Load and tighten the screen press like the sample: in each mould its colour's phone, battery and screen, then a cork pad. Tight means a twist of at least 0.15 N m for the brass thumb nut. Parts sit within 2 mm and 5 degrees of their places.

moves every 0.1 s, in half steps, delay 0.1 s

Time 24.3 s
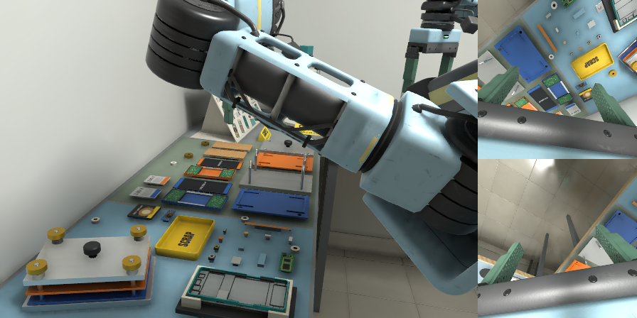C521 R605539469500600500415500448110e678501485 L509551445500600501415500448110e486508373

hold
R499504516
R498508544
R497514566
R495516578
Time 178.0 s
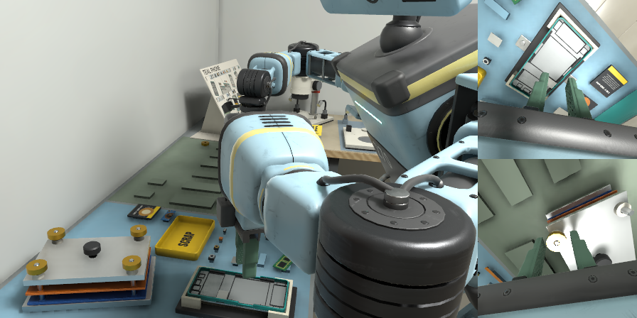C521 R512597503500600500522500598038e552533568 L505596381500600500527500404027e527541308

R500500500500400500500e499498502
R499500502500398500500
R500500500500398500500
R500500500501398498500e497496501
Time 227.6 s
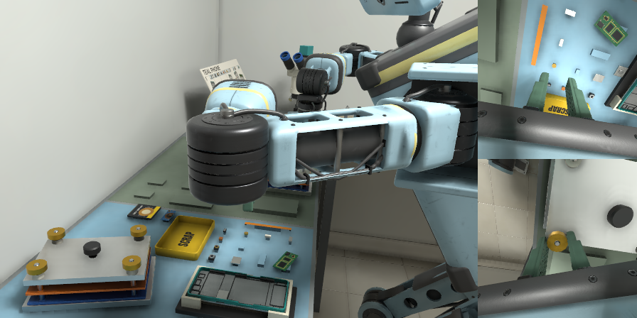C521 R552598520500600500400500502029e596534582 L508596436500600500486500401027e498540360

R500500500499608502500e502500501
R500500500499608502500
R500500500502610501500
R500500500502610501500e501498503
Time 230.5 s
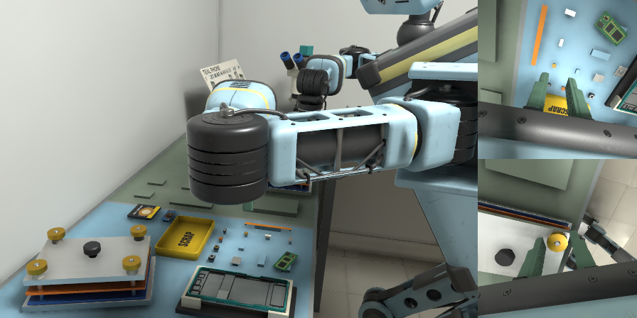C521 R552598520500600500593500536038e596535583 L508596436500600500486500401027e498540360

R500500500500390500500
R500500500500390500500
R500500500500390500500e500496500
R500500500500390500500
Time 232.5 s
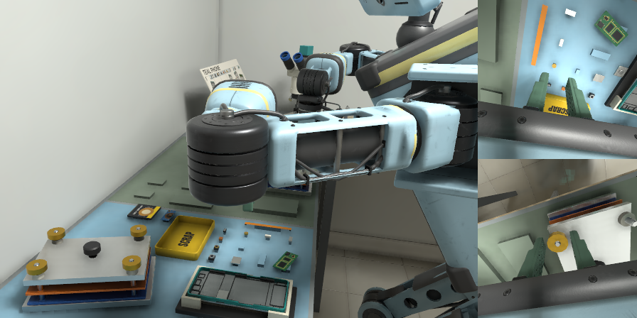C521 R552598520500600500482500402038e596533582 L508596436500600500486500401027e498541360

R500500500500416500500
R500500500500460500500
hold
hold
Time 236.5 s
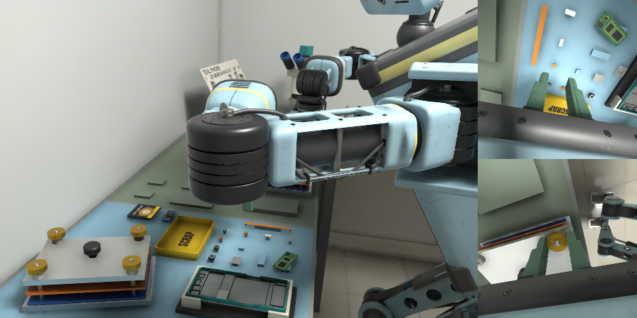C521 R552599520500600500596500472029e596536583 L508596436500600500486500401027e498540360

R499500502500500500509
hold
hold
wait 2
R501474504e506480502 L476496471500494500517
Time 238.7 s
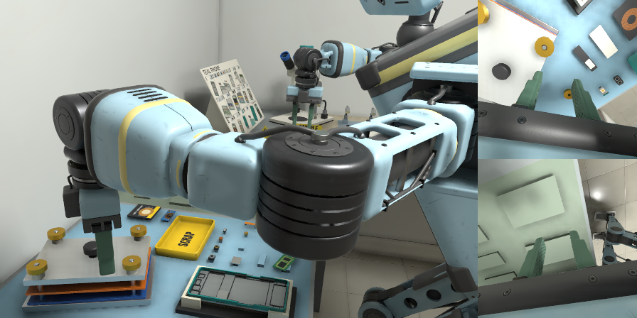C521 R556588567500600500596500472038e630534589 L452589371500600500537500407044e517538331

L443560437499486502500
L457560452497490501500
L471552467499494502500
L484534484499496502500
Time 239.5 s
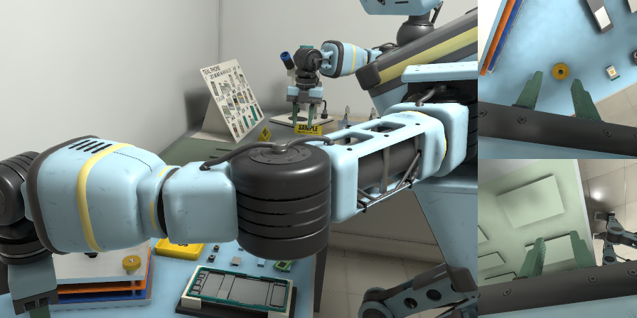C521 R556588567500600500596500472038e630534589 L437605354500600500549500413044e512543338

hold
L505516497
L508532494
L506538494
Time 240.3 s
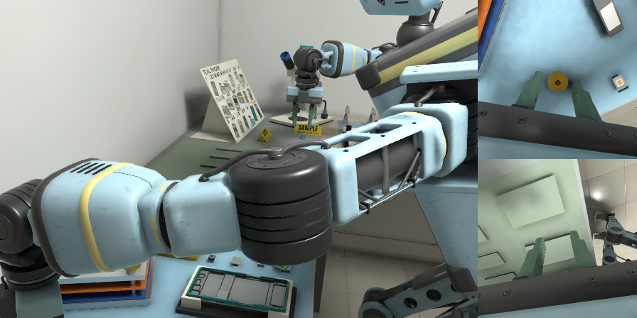C521 R556588567500600500596500472038e630534589 L438614354500600500549500413044e512544337

L500502500
L500500500500500500477
L500500500
hold
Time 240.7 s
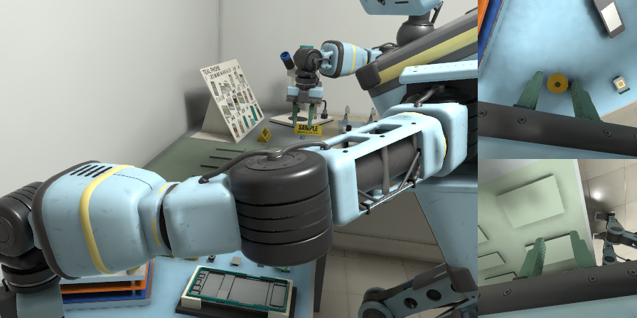C521 R556588567500600500596500472038e630534589 L438614354500600500549500413035e512545338

hold
hold
hold
L503462505
L509424511500496500500
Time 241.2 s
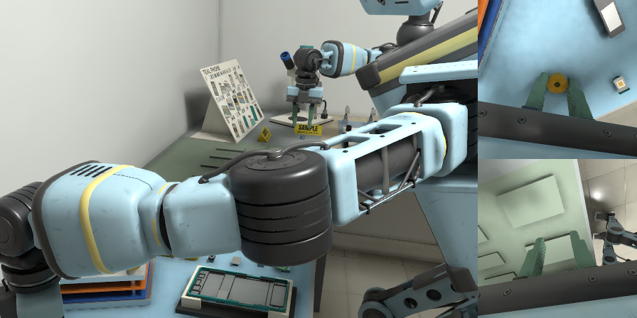C521 R556588567500600500596500472038e630534589 L439614354500600500549500413029e512545338

L522412528500482500500
L536418545500468500500
L541424555500462500500
L544436559501462498500
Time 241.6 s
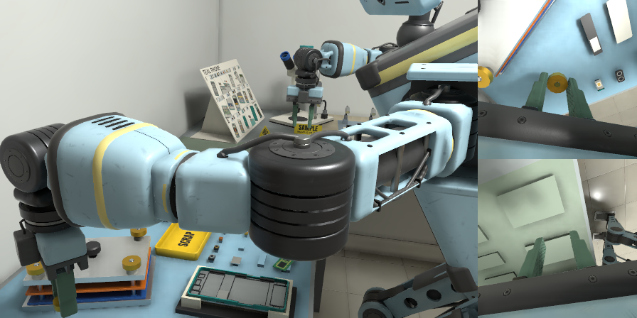C521 R556588567500600500596500472038e630534589 L444595361499600500562500422029e515540333

L550458565501458498500
L557482571501452498500
L562494581500448500500
L566498587500446500500
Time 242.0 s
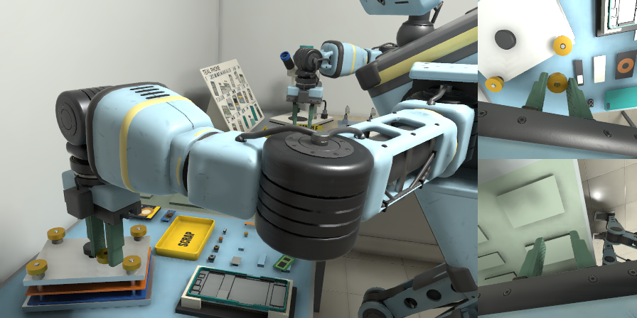C521 R556588567500600500596500472038e630534589 L456587376500600500585500447029e518538331

L566498587501444498500e491494508
L566500587501444498500e484492516
L566500587501444498500
L566500587501444498500
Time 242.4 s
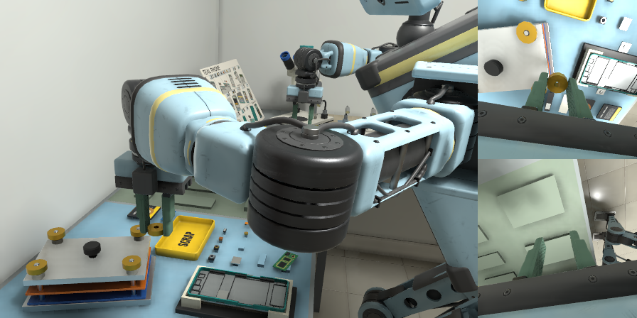C521 R556588567500600500596500472038e630534589 L470587395500600500599500486029e516537333

L567498585500444500500
L567498585500444500500
L566498587501444498500e463492549
L566500587501444498500
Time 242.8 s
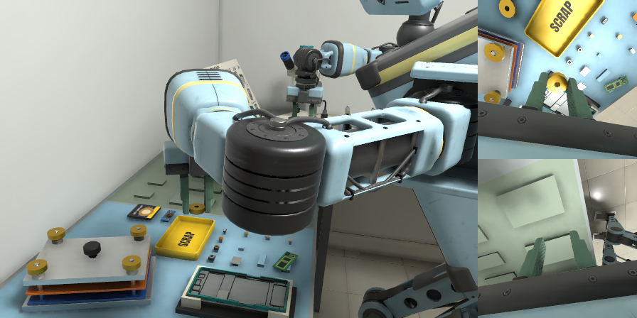C521 R556588567500600500596500472038e630534589 L487587417500600500595500533029e507537343

L566498587500444500500
L566498587500442500500
L566498587500442500500
L567500585500444500500e465490587
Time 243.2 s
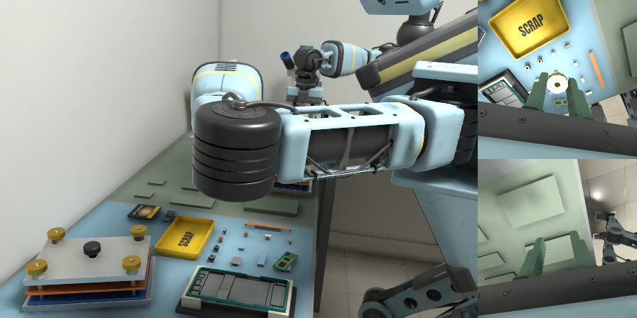C521 R556588567500600500596500472038e630534589 L501586436500600500572500569029e498537360

L567500585500444500500
L566498587500444500500
L566498587500444500500
L566498587501442498500
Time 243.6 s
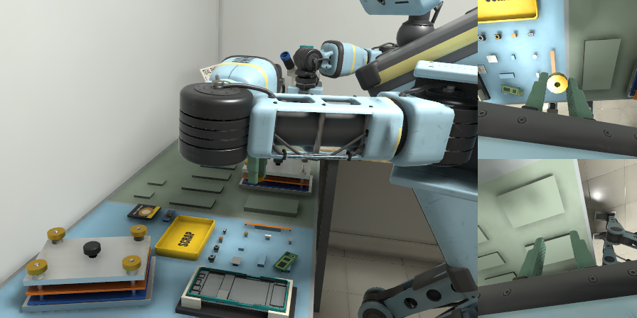C521 R556588567500600500596500472038e630534589 L516586456500600500538501593029e493535383

L564498586501444498500
L564498586500444500500e505488607
L567498585499444502500e514484610
L567498585500444500500e523490609
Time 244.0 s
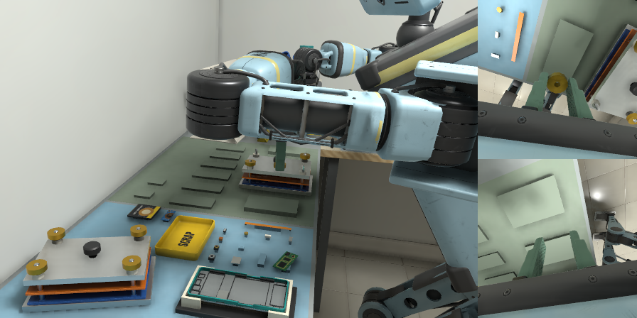C521 R556588567500600500596500472038e630534589 L528586472500600500501500600029e493534401

L566498587500444500500
L563498584502446501500
L555498571502454501500
L541500554500464500500
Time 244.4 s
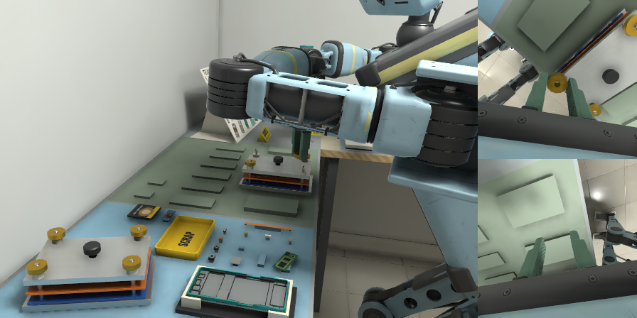C521 R556588567500600500596500472038e630534589 L543586491500600500462500592029e499532425

L523500533500478500500
L510500514502490501500
hold
L500498500
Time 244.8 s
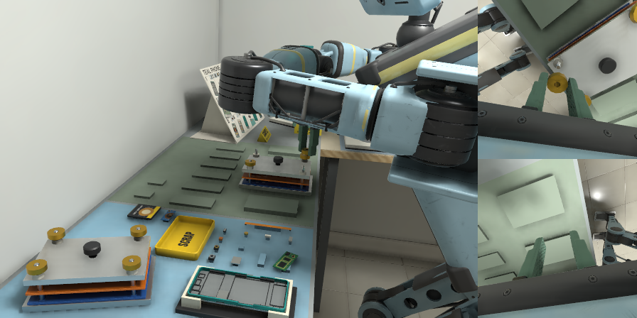C521 R556588567500600500596500472038e630534589 L547586497500600500449500586029e504531434

hold
hold
hold
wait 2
L493516496
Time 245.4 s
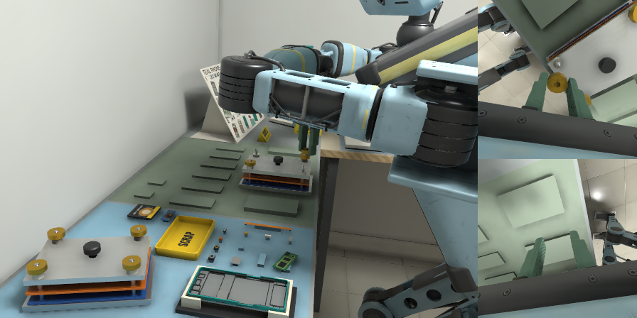C521 R556588567500600500596500472038e630534589 L547586497500600500449500586029e504531434

L488532492
L490530492
L497522497
L500518500
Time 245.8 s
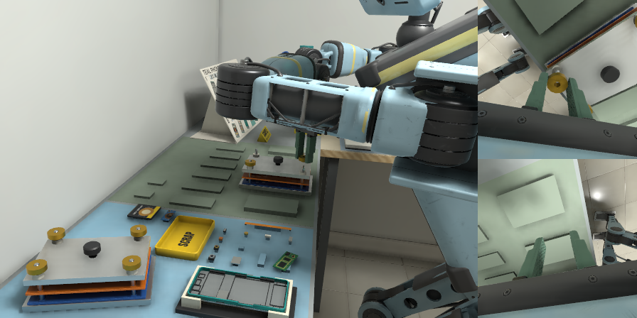C521 R556588567500600500596500472038e630534589 L545591496500600500449500586029e503534432

L500516500
hold
L500502500
hold
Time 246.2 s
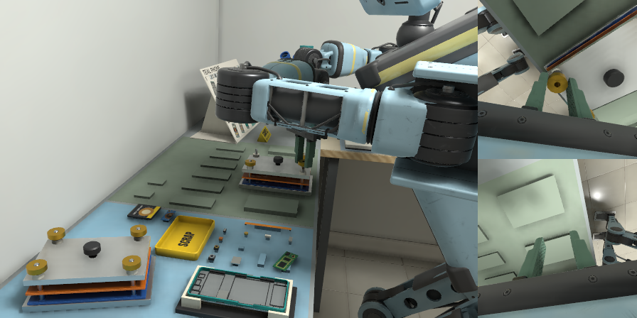C521 R556588567500600500596500472038e630534589 L545594496500600500449500586029e503536432

hold
L500510500
L500518500500508500490
L499514502500546500500
L499504502500584500500
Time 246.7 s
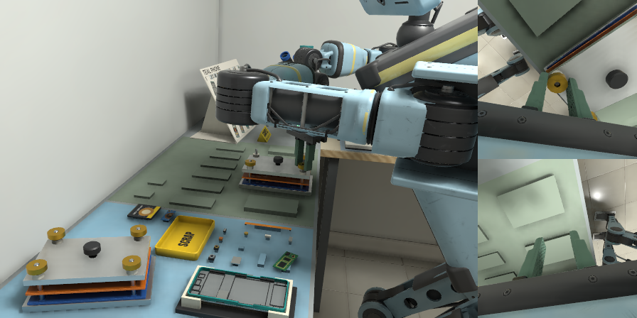C521 R556588567500600500596500472038e630534589 L545596496500600500455500589029e503537432

L499500502501602498500
L499500502501608498500
L499500502500608500500e500494500
L499500502502608501500
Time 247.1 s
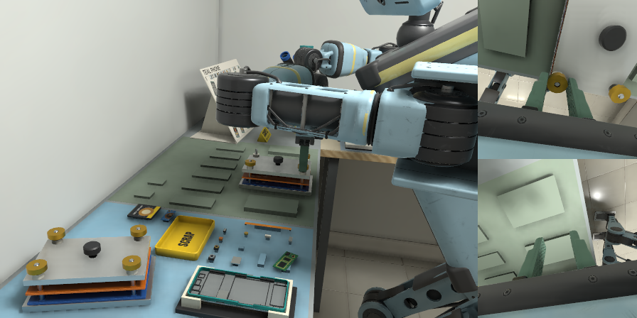C521 R556588567500600500596500472038e630534589 L545596496500600500530500595029e503538432

L499500502503608499500
L499500502503608499500
L501500503503608499500
L501500503503608499500
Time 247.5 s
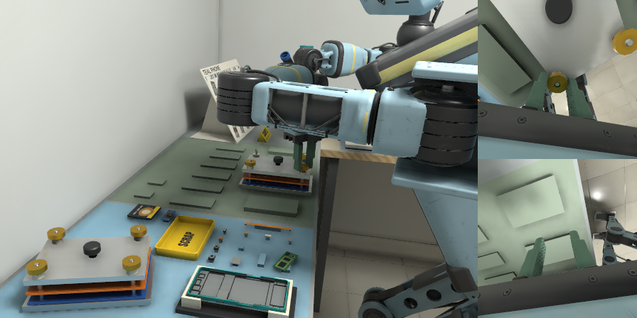C521 R556588567500600500596500472038e630534589 L546597496500600499590500543029e503538433

L501500503503608499500
L501500503503606499500
L501500503501608498500
L501500503501608498500e501494503
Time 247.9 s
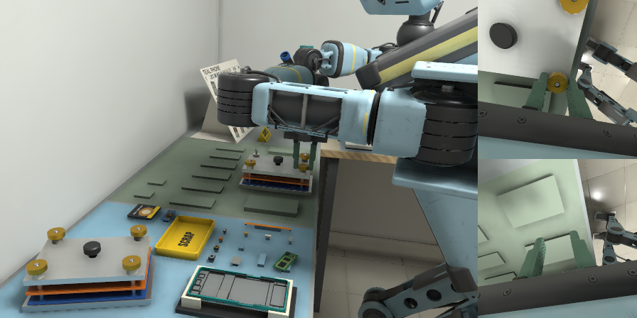C521 R556588567500600500596500472038e630534589 L546597496500600499593500464029e503538433

L501500503503608499500
L501500503503606499500
L502500501501608498500
L502500501501608498500
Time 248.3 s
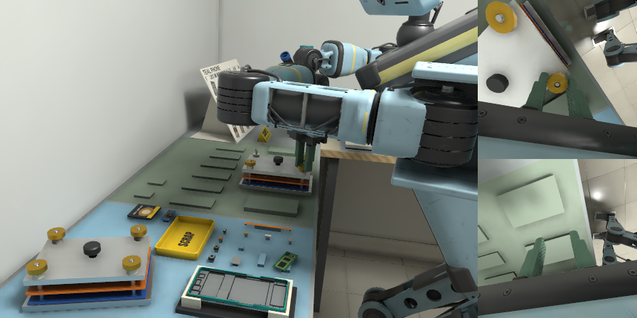C521 R556588567500600500596500472038e630534589 L546597496500600500538500408029e503537433

L502500501501608498500
L502500501501608498500
L502500501501608498500
L502500501501608498500e500494500
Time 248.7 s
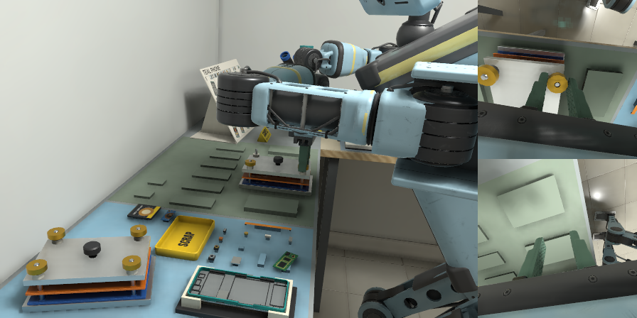C521 R556588567500600500596500472038e630534589 L546597496500600500459499409029e503538433

L502500501503608499500
L502500501503608499500
L500500500501608498500
L500500500501608498500
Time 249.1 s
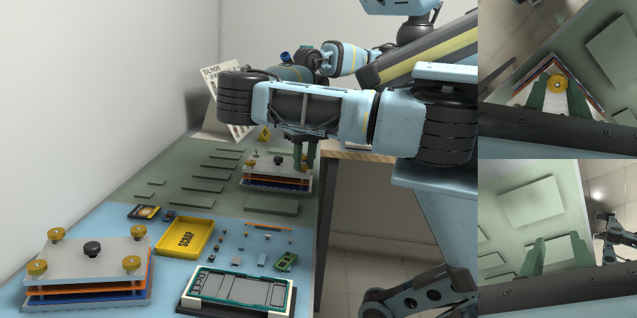C521 R556588567500600500596500472038e630534589 L546597496499600500405499468029e503537433

L500500500501608498500
L500500500501600498500
L500500500501562498500
hold
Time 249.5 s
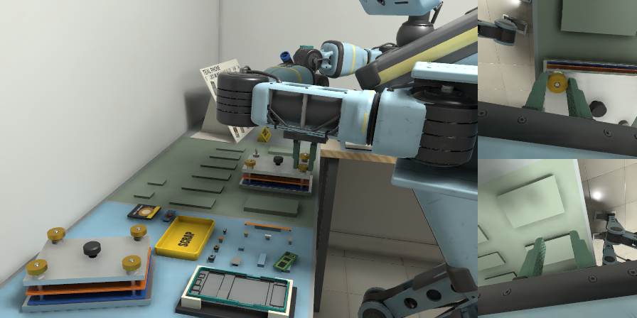C521 R556588567500600500596500472038e630534589 L545597496500600500410500544029e503538432

hold
hold
L500500500500500500510
L500500500500500500509
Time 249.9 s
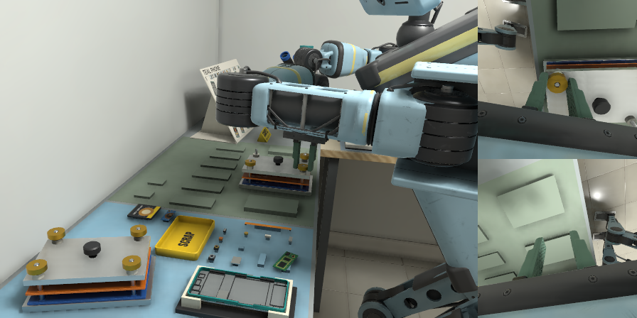C521 R556588567500600500596500472038e630534589 L545597496500600500410500545031e503538432

hold
hold
L500500500501476498500
L500500500500432500500e500494500
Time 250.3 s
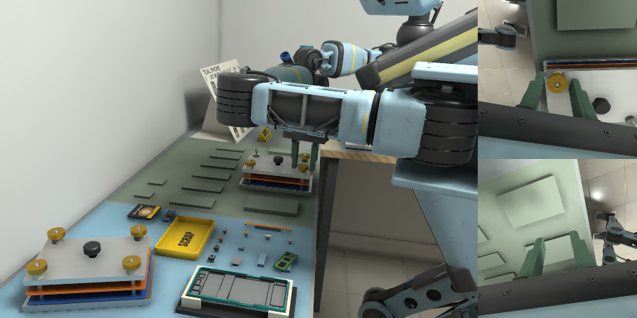C521 R556588567500600500596500472038e630534589 L546597496500600500410500543038e503538432

L500500500498400499500
L500500500498392499500
L500500500500390500500
L500500500499390502500
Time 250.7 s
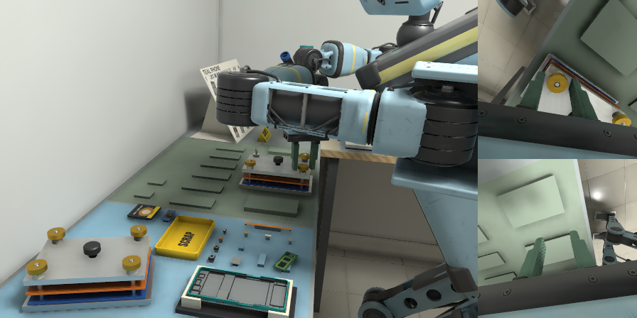C521 R556588567500600500596500472038e630534589 L546597496500600500408500461038e503538432

L500500500497390501500
L500500500500390500500
L502500501500390500500e500496500
L500500500500390500500
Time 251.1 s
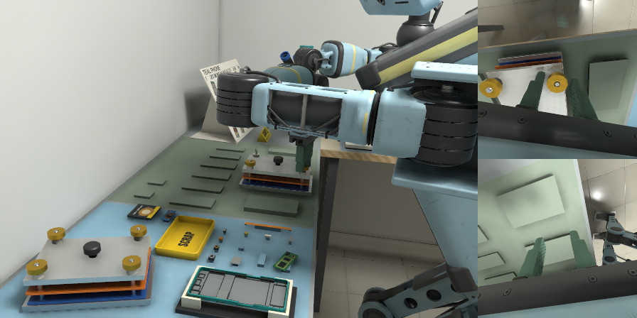C521 R556588567500600500596500472038e630534589 L546597496500600500457500410038e503538432

L499500502500392500500
L500500500500390500500
L500500500498390499500
L500500500498390499500
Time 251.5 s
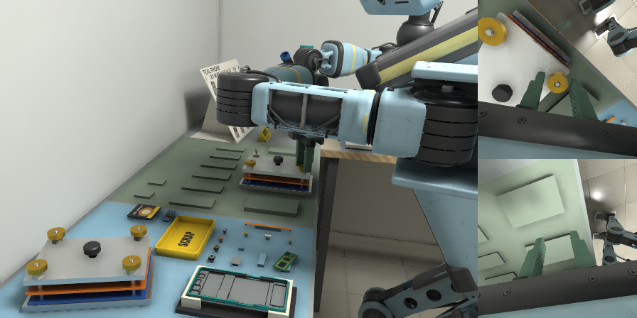C521 R556588567500600500596500472038e630534589 L546597496500600500538500408038e503538432

L500500500499390502500e501494503
L502500501499390502500
L502500501500392500500
L500500500500390500500
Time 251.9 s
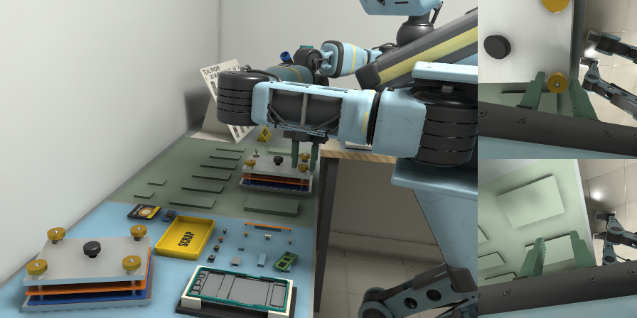C521 R556588567500600500596500472038e630534589 L546597496500600500594500466038e503538433

L500500500498390499500
L500500500498390499500
L500500500499390502500
L500500500499390502500e500494500
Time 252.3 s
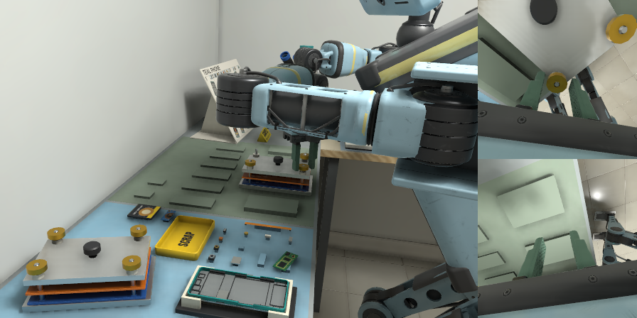C521 R556588567500600500596500472038e630534589 L546597496500600500588500547038e503538432

L499500502500390500500
L499500502500390500500
L500500500498390499500
L500500500498390499500
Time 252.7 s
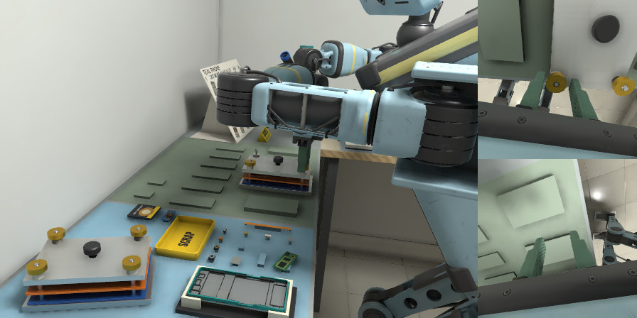C521 R556588567500600500596500472038e630534589 L546597496500600500525500597038e503538432

L500500500499416502500
L500500500499460502500
L500500500500490500500
hold
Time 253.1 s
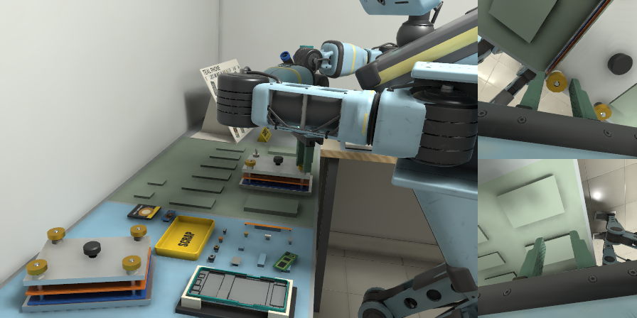C521 R556588567500600500596500472038e630534589 L546597496500600500476500597038e503538433

L500500500500500500481
hold
hold
hold
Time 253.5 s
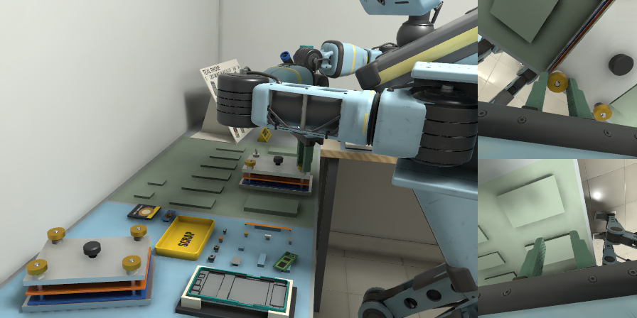C521 R556588567500600500596500472038e630534589 L546597496500600500476500597029e503538433

L499500502500526500500
L499500502501570498500e500494500
L499500502503600499500
L499500502502610501500
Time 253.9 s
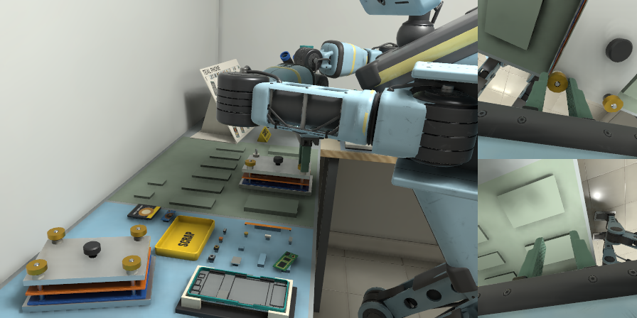C521 R556588567500600500596500472038e630534589 L546597496500600500509500600028e503538433

L499500502502612501500
L499500502503612499500
L501500503503610499500
L501500503503610499500
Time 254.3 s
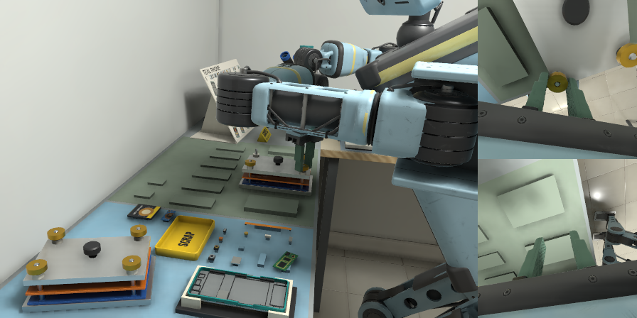C521 R556588567500600500596500472038e630534589 L546597496500600500580500560028e503538433

L501500503503612499500
L501500503503612499500
L501500503501612498500e500494500
L501500503501612498500
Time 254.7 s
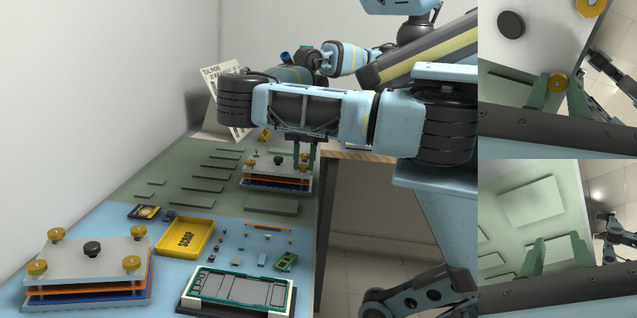C521 R556588567500600500596500472038e630534589 L546597496500600500598500481028e503538433

L501500503503610499500
L500500500502610501500
L500500500502610501500
L499500502500610500500
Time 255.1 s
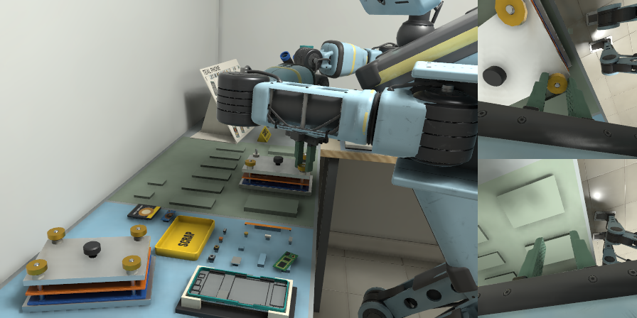C521 R556588567500600500596500472038e630534589 L546597496500600500552500414027e503538433

L499500502501610498500
L499500502503610499500
L499500502503610499500
L499500504503610499500e500494500
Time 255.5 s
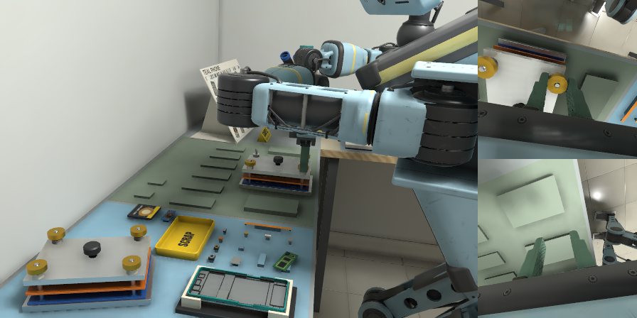C521 R556588567500600500596500472038e630534589 L546597496500600500471499404027e503538433

L499500504503610499500
L499500504503610499500
L499500504503610499500
L499500504503610499500
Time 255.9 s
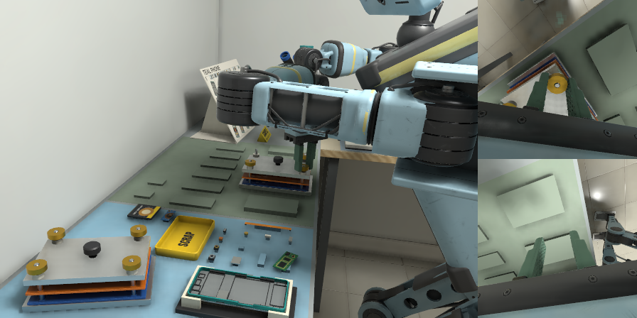C521 R556588567500600500596500472038e630534589 L546597496500600499410499457027e503538433

L501500504503610499500
L501500504503608499500
L501500504503584497500
L503500505501542496500
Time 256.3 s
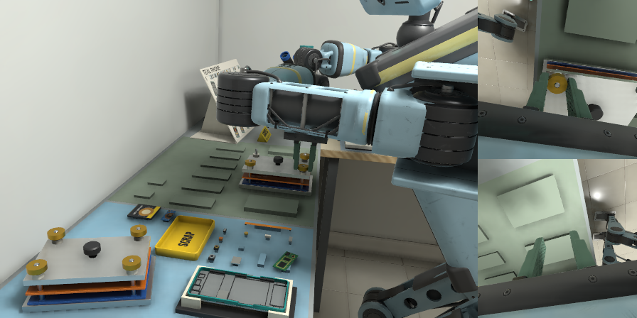C521 R556588567500600500596500472038e630534589 L545597496499600500406499535027e503538433

hold
hold
L500500500500500500500
hold
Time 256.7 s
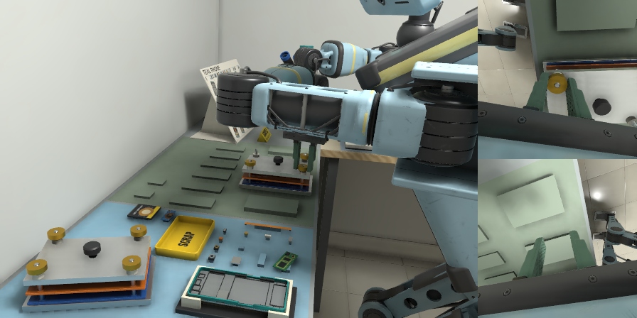C521 R556588567500600500596500472038e630534589 L545597496500600500411500545027e503538433

hold
hold
L499500502500500500511
hold
hold
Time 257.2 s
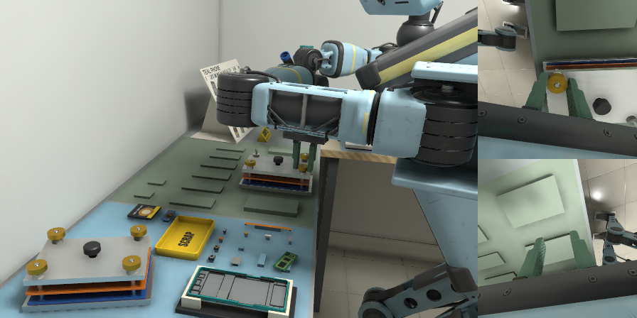C521 R556588567500600500596500472038e630534589 L545597496500600500411500546036e503538432

hold
L503500499500496500500
L502500501500464500500
L501500503500424500500
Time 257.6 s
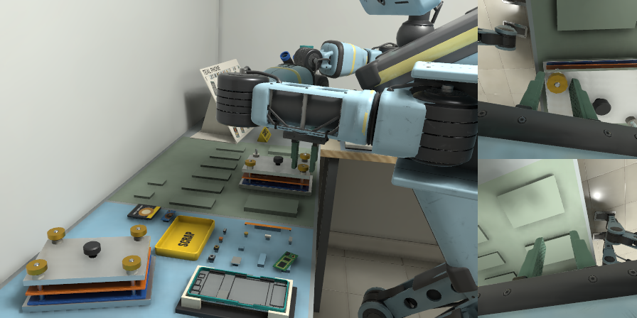C521 R556588567500600500596500472038e630534589 L546597496500600500406500535038e503538433

L499500502500402500500
L500500500500398500500
L500500500500398500500
L500500500500398500500
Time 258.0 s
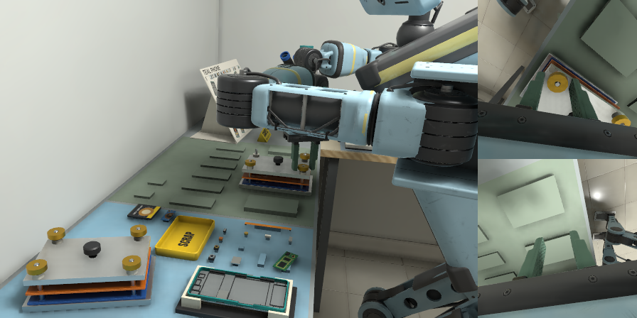C521 R556588567500600500596500472038e630534589 L546597496500600500404500471038e503539433

L500500500500398500500
L500500500500398500500
L500500500498398499500e501496503
L500500500498398499500
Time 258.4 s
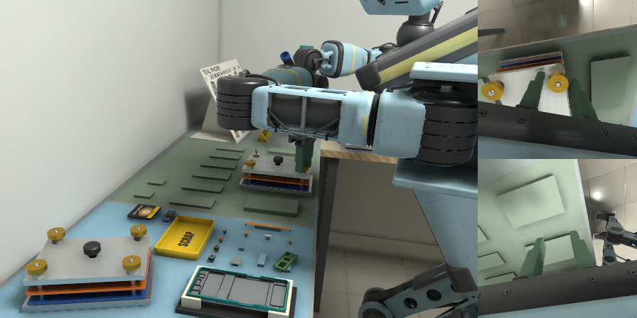C521 R556588567500600500596500472038e630534589 L546597496500600500461500408038e503539432

L500500500499398502500
L500500500499398502500
L500500500500398500500
L500500500500398500500
